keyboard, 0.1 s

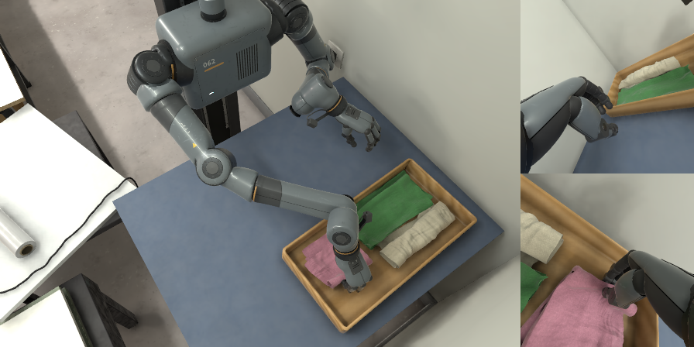R 236 1098 312, -8 99 15, 50 17 -85, 0, tips 15 45 121, 25 59 125, 6 60 125, -13 53 121. L 289 995 674, 28 95 -14, -87 32 38, 29, tips 16 -24 124, 26 -70 125, 6 -70 125, -15 -70 121. Base. Camera 1938, -1 87 50, 100 1 0

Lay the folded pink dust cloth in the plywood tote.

R> f1 L> x1
